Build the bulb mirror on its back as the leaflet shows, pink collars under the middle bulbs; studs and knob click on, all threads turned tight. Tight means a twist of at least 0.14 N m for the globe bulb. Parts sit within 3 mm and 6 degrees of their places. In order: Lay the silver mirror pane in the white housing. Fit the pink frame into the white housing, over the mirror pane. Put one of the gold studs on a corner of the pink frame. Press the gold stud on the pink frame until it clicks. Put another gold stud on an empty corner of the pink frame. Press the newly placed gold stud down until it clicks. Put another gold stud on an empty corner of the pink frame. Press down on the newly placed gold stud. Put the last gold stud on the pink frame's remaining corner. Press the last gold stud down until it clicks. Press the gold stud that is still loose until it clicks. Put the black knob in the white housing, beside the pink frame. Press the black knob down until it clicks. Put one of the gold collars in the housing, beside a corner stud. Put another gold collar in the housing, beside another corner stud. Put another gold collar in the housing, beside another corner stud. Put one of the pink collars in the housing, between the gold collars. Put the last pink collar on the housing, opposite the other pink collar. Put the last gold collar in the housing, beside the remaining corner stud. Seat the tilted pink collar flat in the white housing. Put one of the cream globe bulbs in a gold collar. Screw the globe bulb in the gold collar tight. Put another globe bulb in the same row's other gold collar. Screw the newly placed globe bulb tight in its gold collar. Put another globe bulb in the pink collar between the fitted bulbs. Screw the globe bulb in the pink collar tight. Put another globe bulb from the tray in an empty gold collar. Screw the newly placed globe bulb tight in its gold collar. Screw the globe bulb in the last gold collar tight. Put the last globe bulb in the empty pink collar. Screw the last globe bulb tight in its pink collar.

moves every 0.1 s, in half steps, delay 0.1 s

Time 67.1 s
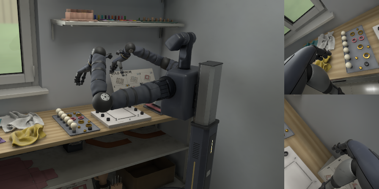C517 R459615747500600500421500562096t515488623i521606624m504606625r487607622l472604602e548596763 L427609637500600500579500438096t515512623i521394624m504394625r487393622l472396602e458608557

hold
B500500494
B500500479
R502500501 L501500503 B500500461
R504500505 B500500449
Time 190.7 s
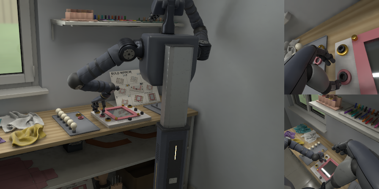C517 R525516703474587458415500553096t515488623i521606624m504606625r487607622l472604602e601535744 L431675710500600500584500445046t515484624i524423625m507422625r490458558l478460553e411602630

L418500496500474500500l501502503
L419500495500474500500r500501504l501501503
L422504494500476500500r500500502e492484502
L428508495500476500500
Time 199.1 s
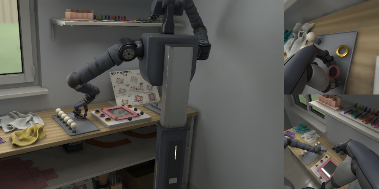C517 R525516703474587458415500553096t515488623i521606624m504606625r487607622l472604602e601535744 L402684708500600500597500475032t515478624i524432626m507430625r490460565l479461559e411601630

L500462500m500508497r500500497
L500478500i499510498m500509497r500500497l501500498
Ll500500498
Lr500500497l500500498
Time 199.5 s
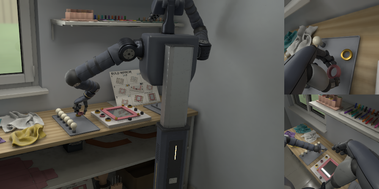C517 R525516703474587458415500553096t515488623i521606624m504606625r487607622l472604602e601535744 L402677708500600500597500475030t515477624i524432626m506431625r491460561l479461556e409598628

Ll500500498
L502496501t502482495r499499497l500499498
L510482504500502500500e492488505
L523468509500506500500
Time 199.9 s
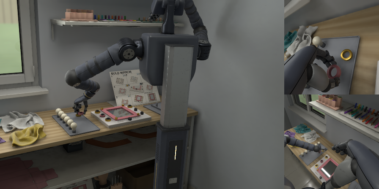C517 R525516703474587458415500553096t515488623i521606624m504606625r487607622l472604602e601535744 L402677708500600500597500474030t515477624i524432626m506431625r490459558l479460553e409598629

L553474521500514500500i498509497r500499498l500499499
L582488534500520500500
L599496542500524500500
L603498542500526500500r500498499l500499499
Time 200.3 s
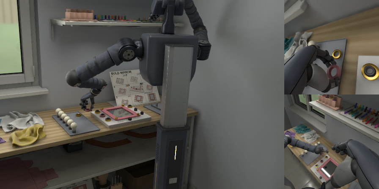C517 R525516703474587458415500553096t515488623i521606624m504606625r487607622l472604602e601535744 L413672713500600500594500465030t515477624i524432626m506431625r490458556l478459552e409599631

L601500541500526500500e528536543
L601500541500526500500e530534547
L601500541500526500500e535534547
L601500541500526500500e538534549
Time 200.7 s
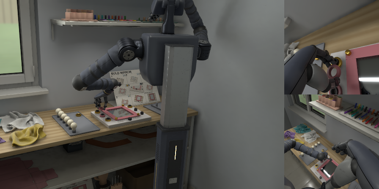C517 R525516703474587458415500553096t515488623i521606624m504606625r487607622l472604602e601535744 L438672723500600500584500446030t515477624i524432625m506431625r490457556l478458551e416607641

L601500541500526500500e540532550
L601500541500526500500e541528551
L601500541501526498500e546526552
L600500540501526498500e549522551
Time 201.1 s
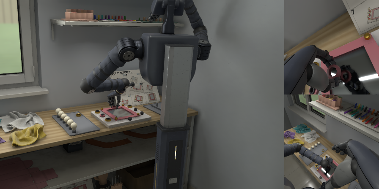C517 R525516703474587458415500553096t515488623i521606624m504606625r487607622l472604602e601535744 L461672732500600500571500430030t515477624i524432625m506431625r490457556l478458551e425614652

L600500540500526500500e551518555
L600500540500526500500e554516554
L600500540501526498500e555512552
L595502537501524498500e555508548
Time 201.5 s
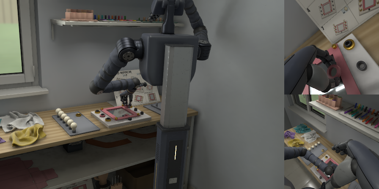C517 R525516703474587458415500553096t515488623i521606624m504606625r487607622l472604602e601535744 L483672741500600500556500417030t515477624i524432625m506431625r490457556l478458551e436619664

L568510527500516500500
L537520516500510500500
L515514507
L504504500
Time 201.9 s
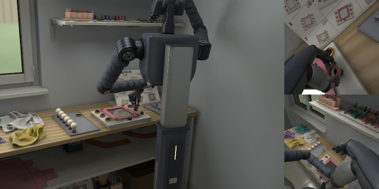C517 R525516703474587458415500553096t515488623i521606624m504606625r487607622l472604602e601535744 L496675746500600500546500411030t515477624i524432625m506431625r490457556l478458551e446620671

hold
hold
L502502501
L504504505
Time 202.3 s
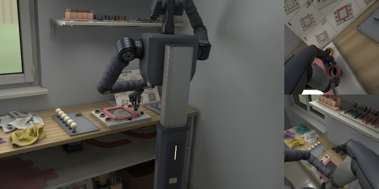C517 R525516703474587458415500553096t515488623i521606624m504606625r487607622l472604602e601535744 L496675746500600500546500411030t515477624i524432625m506431625r490457556l478458551e446621671

L500506504
L493508503
L494512501
L500512500
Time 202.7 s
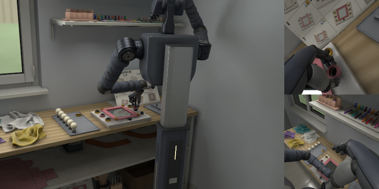C517 R525516703474587458415500553096t515488623i521606624m504606625r487607622l472604602e601535744 L496677747500600500546500411030t515477624i524432625m506431625r490457556l478458551e447621672

hold
hold
hold
L498510499
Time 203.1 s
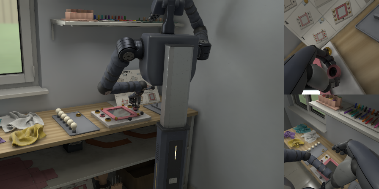C517 R525516703474587458415500553096t515488623i521606624m504606625r487607622l472604602e601535744 L496678747500600500546500411030t516477624i524432625m506431625r490457556l478458551e447621671

L498518499t500487497i499507498m500507498
L501516498t500496499i500502499m500502499
L500504500t500501500i500499500m500499500
L496482500t500502500i500498500m500498500
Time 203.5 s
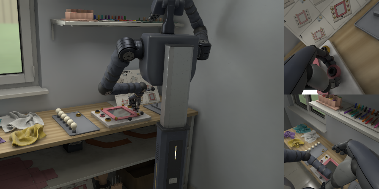C517 R525516703474587458415500553096t515488623i521606624m504606625r487607622l472604602e601535744 L496681747500600500546500411031t515477624i524432625m506431625r490457556l478458551e448622671

L486462496t500503500i500497500m500497500
L458458488t500504500i500496500m500496500e454482491
L427466481t500506500i500492500m500494500r500502504l501502504e433474475
L406480477t500504500i500494500l500501503e425472458
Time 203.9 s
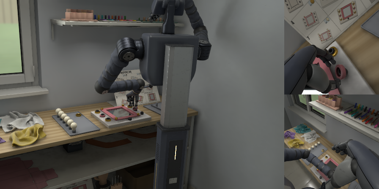C517 R525516703473587458415500553096t515488623i521606624m504606625r487607622l472604602e601535744 L490674746500600500546500411040t516482624i524427625m506426625r490457556l478458551e443620670

L399492473r500502507l501502506e427470451
L397500472t499500500r500501504l500500503
L399500473r500500504l500500503
L399500473r500500502l500500502
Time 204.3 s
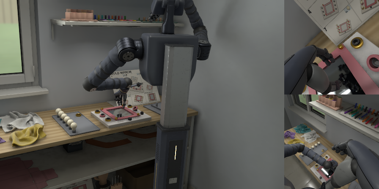C517 R525516703474587458415500553096t515488623i521606624m504606625r487607622l472604602e601535744 L467672740500600500546500411047t515485624i524422625m506423625r490459563l478460557e427613659

L397500472r500500502e443456448
L397500472r500500502e448452451
L398500475l501500501e455454451
L398500475r500501501e461454453
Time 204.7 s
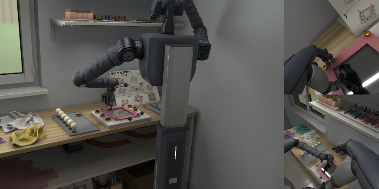C517 R525516703474587458415500553096t515488623i521606624m504606625r487607622l472604602e601535744 L448672735500600500546500411047t515485624i524422625m506422625r490459565l478460558e414604648

L399500473e467454454
L399500473l500501501e472456457
L397500472e475456464
L397500472
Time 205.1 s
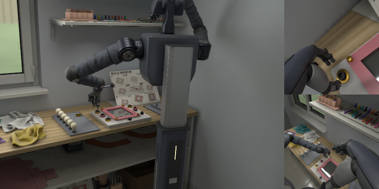C517 R525516703474587458415500553096t515488623i521606624m504606625r487607622l472604602e601535744 L425672729500600500546500411047t515485624i524422625m506422625r490460566l479461559e407594638

L399500473
L402510475
L413520477
L444532484
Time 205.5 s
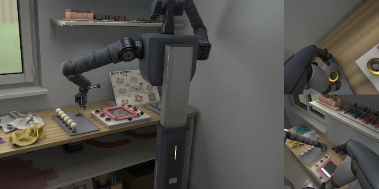C517 R525516703474587458415500553096t515488623i521606624m504606625r487607622l472604602e601535744 L403673723500600500546500411047t515485624i524422625m506422625r490460566l479461560e403586631

L476536493
L496524500
hold
hold
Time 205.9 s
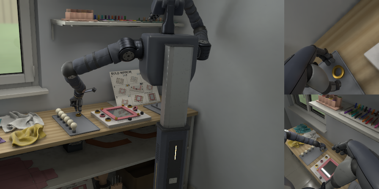C517 R525516703474587458415500553096t515488623i521606624m504606625r487607622l472604602e601535744 L395679721500600500546500411047t515485624i524422625m506422625r490460566l479461560e404588632

hold
L500518500
L499536502t500496500i500504500m500504500
L501534503t500495500i500505500m500505500
L501522503t500495500i500505500m500505500
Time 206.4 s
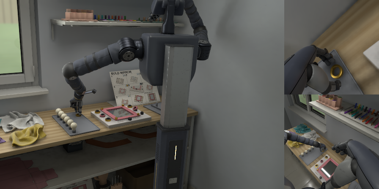C517 R525516703474587458415500553096t515488623i521606624m504606625r487607622l472604602e601535744 L395683721500600500546500411046t515484624i524423625m506423625r490460566l479461560e405590633

L502510501t500496500i500505500m500505500
Lt500496500i500505500m500505500
L499502497t500496500i500505500m500505500
L498498499t500501500i500505500m500500499
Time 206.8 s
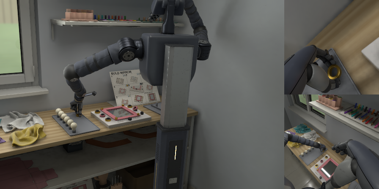C517 R525516703474587458415500553096t515488623i521606624m504606625r487607622l472604602e601535744 L395686722500600500546500411035t515479625i524430625m506429626r490460566l479461560e406592634

L501482498t501494499i499502500m500503499l500500499
L507460500t501486497i499504499m500505498r500500497l501500498
L528440503500502500500t502480496i499506498m500508498l501500497
L556436504500504500500t501482496i499508498r500500497e487468487
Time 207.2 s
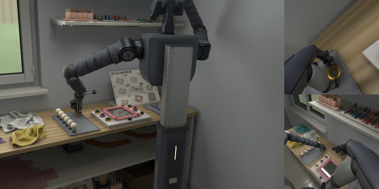C517 R524516703474587458415500553096t515488623i521606624m504606625r487607622l472604602e601535744 L396682721500600500546500411033t515479624i524431626m506430625r490460565l479461559e405590632

L581454505500504500500i499510497m500510497r500500497l501500497
L596478508500506500500r500500497
L604494507500506500500r500500497l501500498
L604500507500506500500t502482496i499509498r500500497l500500498
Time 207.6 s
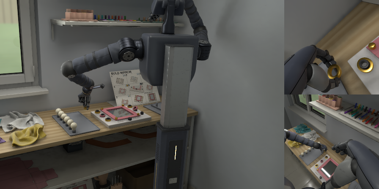C517 R525516703474587458415500553096t515488623i521606624m504606625r487607622l472604602e601535744 L412672723500600500543500410031t515477624i524432625m506431625r491460561l480461555e403587631

L604502507498506499500
L604500507500506500500r500499498l500499498e518536528
L604500507500506500500e522538530
L604500507500506500500e527542533
